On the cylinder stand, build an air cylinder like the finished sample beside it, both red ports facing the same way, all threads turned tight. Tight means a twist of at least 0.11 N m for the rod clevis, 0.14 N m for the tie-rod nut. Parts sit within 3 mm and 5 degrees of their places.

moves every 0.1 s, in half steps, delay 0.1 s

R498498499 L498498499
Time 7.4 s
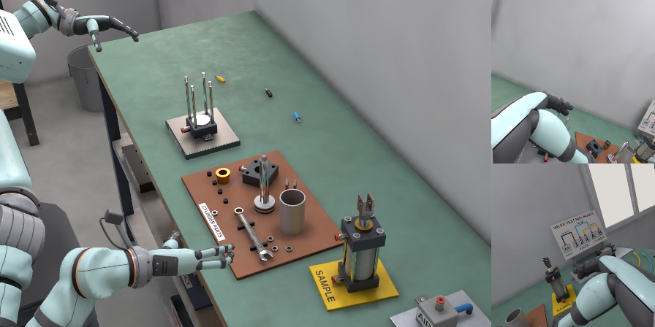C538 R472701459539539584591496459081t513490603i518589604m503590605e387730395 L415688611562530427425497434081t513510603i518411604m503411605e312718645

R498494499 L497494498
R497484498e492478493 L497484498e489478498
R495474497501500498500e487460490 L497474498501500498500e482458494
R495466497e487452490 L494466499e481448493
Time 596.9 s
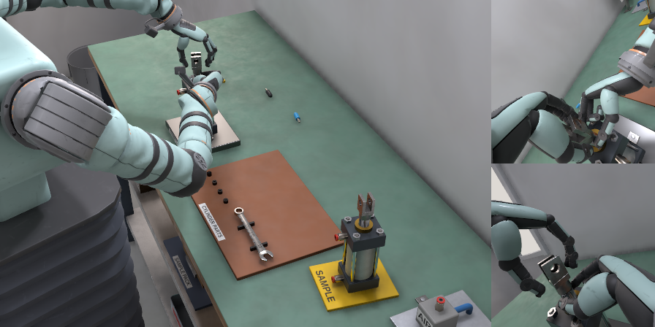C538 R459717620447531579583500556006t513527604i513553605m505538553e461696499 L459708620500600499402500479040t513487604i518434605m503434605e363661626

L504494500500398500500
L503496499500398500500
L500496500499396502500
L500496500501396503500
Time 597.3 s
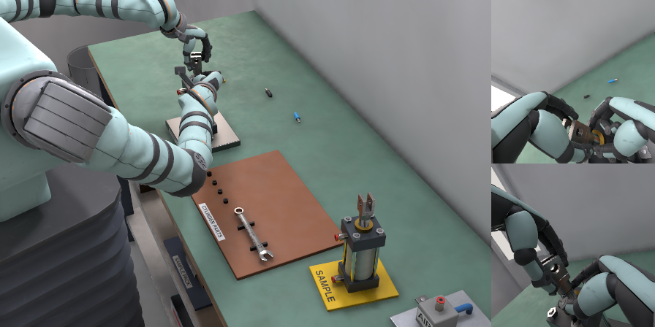C538 R460717620447531579583500556006t513527604i513553605m505538553e461696499 L460708621502600498445499416040t513487604i518434605m503434605e372664623

L498496499502408504500
L499496497502448501500
L499496497502484501500
hold
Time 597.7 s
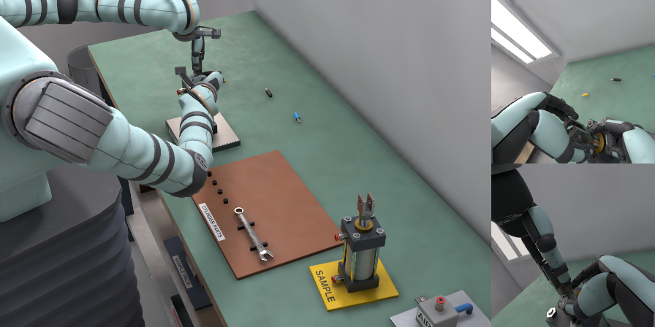C538 R460717620447531579583500556006t513527604i513553605m505538553e460696499 L460708621502600499494499400040t513487604i518434605m503434605e385666617

hold
hold
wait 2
L499498495
hold
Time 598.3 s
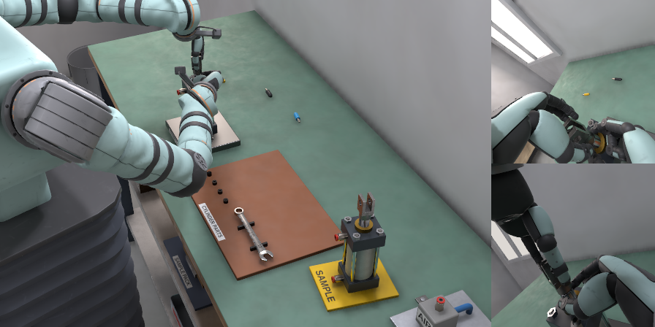C538 R460717620447531579583500556006t513527604i513553605m505538553e461696499 L460708621501600500495500400040t513487604i518434605m503434605e386666617

hold
Li500501500
L499496497500498500500t500495500i500505500m501504500
hold
Li500505500m500504500
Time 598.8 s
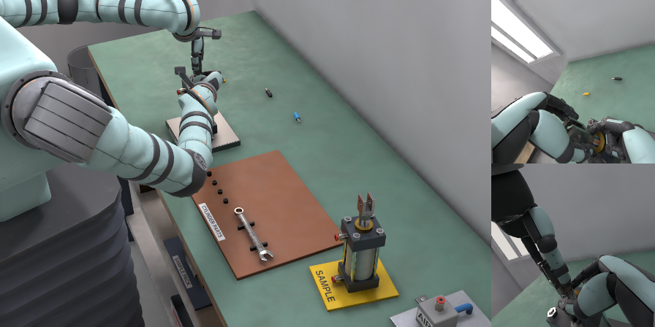C538 R460717620447531579583500556006t513527604i513553605m505538553e461696499 L460708621501600500496500400039t513487604i518436605m503435605e386666617

Lt500496500i500505500m500504500
Lt500496500i500505500m500504500
Lt500496500i500505500m500504500
Lt500496500i500505500m500504500
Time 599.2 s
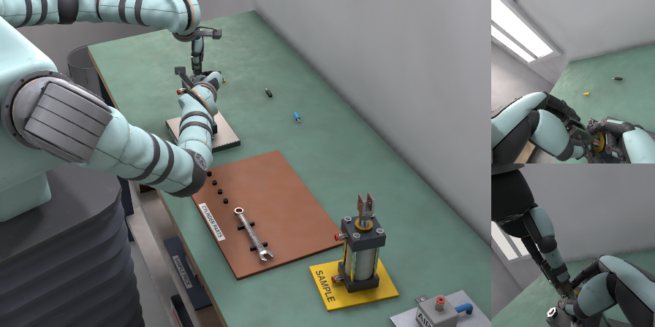C538 R460717620447531579583500556006t513527604i513553605m505538553e461696499 L460708621501600500496500400027t513481604i518442605m503440605e386666617

Lt500501500i500505500m500504501
Li500501500m500504501
Lm500505500
Lm500506500
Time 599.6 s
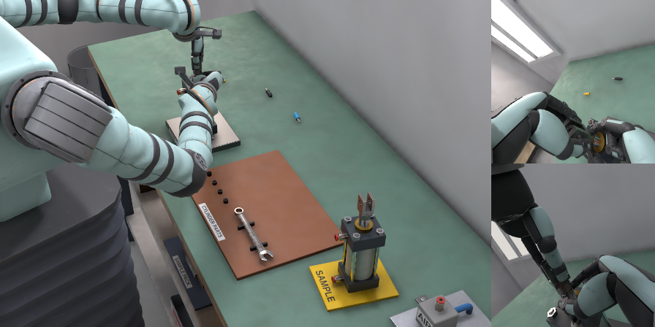C538 R460717620447531579583500556006t513527604i513553605m505538553e461696499 L460708621501600500496500400023t513481605i518446606m503445606e386666617

Lm500506500
Lt500495499i500504499m500501499
Lt501488498i500508498m500503498
Lt501483496i499511497m500505497
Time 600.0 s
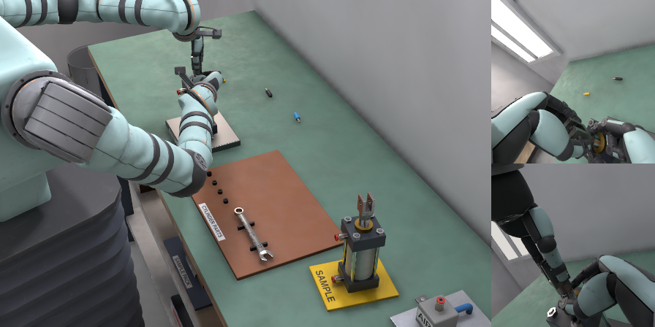C538 R460717620447531579583500556006t513527604i513553605m505538553e461696499 L460708621501600500496500400021t513481604i518446605m503448606e386666617

Lt501483496i499511496
L500496496500528500500i499512496m500507497
L500496493500570500500
L499496495500594500500
L497496494501602498500
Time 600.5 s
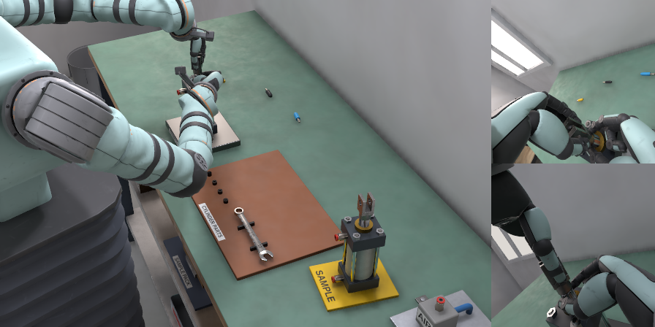C538 R460717620447531579583500556006t513527604i513553605m505538553e461696499 L460708621501600499480499402019t513479604i517447605m503448605e381666619

L497498494501602498500
L497498494501602498500
L499496495501602498500
L498498496501602498500
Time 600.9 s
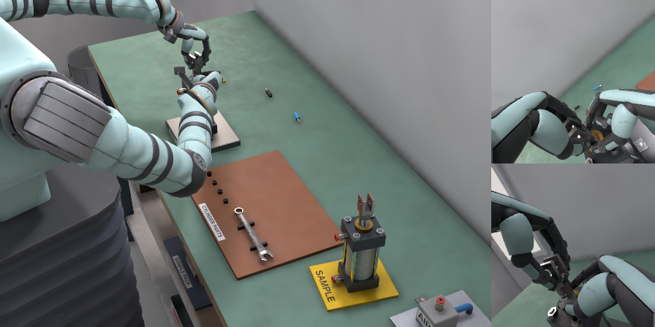C538 R459717620447531579583500556007t513526604i513552605m505538553e461696499 L460708620500600500412500452019t513479604i517447605m503448605e366664624

L498498496500602500500
L497496498500602500500
L497496498498602499500
L497496498499602497500
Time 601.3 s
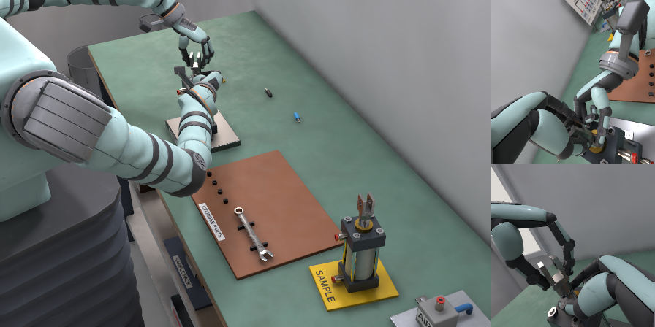C538 R459717620447531579583500556007t513526604i513552605m505538553e460696499 L459708620500600500402500518019t513479604i517447605m503448605e365661625

L497496498501602498500
L497496498500602500500t499484496m501506498
L497496498500604500500
L497496498502602501500
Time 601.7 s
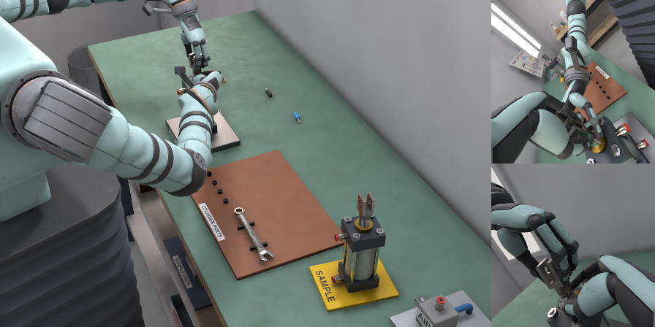C538 R459717620447531579583500556007t513526604i513553605m505538553e460696499 L459708620501600500443501582019t514479604i517447605m503448605e380662621

L497496498502574501500
L498496496502534501500
hold
L497496498
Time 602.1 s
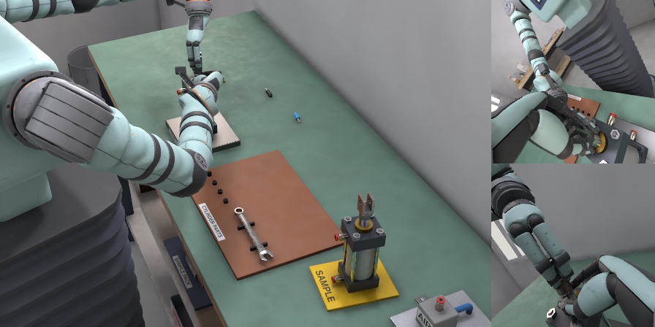C538 R460717620447531579583500556007t513526604i513553605m505538553e460696499 L459708620501600499502501600019t513478604i517447605m503447606e397657613

hold
Lt500485496
Lt500493499i500506499m500503499
Lt500501500i500499500m500499500
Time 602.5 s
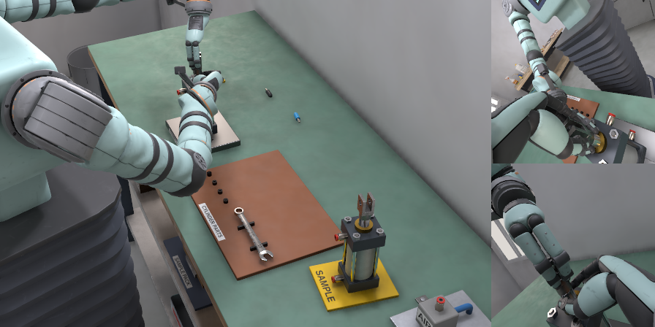C538 R460717620447531579583500556007t513526604i513553605m505538553e460696499 L459708620501600499503501600019t512478604i517447605m503447606e397657613

hold
Lt500502500i500499500m500499500
Lt500502500i500499500m500498500
L498496496t500504500i500497500m500497500
Lt500508500i500490499m500488499
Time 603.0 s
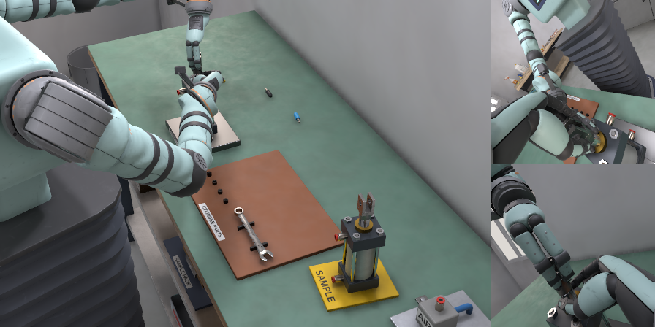C538 R460717620447531579583500556007t513526604i513553605m505538553e460696499 L459708620501600499503501600024t513481605i517443606m503444606e397657613

Li500489499m500490499
Lt500504500i500493499
Li500498500
hold
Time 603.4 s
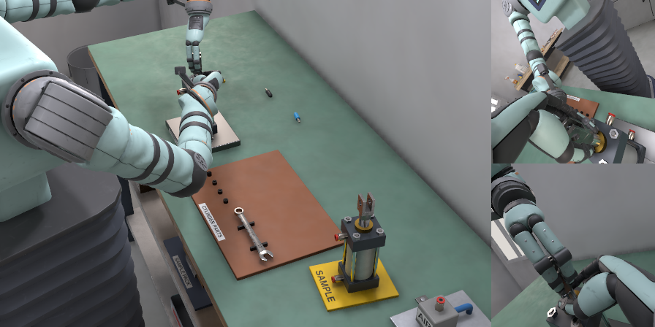C538 R460717620447531579583500556007t513526604i513553605m505538553e460696499 L459708620501600499503501600041t512487605i517434605m503434605e397657613

hold
L499496495500474500500
L500496493500430500500
L499496495500404500500
L497496498498398499500
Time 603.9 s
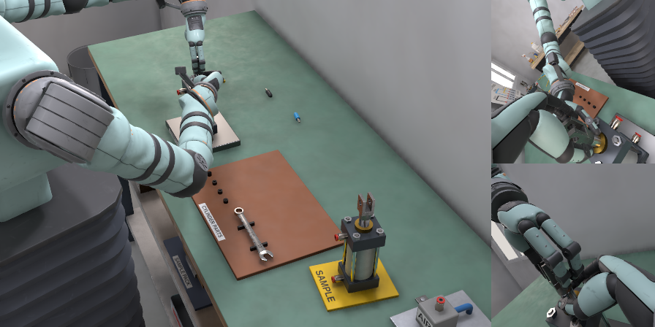C538 R460717620447531579583500556007t513526604i513553605m505538553e460696499 L459708620500600500469500595041t512488605i517434605m503434605e389660617

L499496497498398499500
L505496496498398499500e421494523
L505496496498398499500
L503496495498398499500
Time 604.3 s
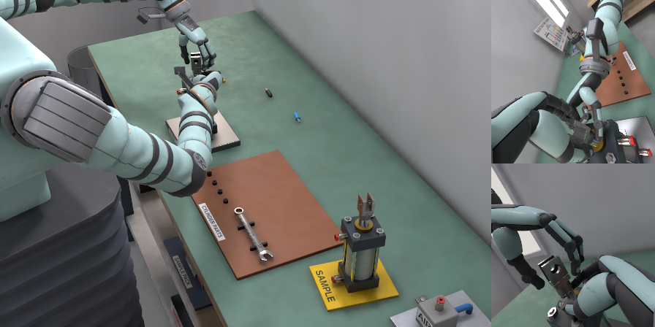C538 R459717620447531579583500556007t513526604i513553605m505538553e461696499 L459708620500600500411500546041t512487605i517434605m503434605e369662624

L502496497499398497500e478492506
L502496497499398497500
L503496499498398499500
L503496499500398500500
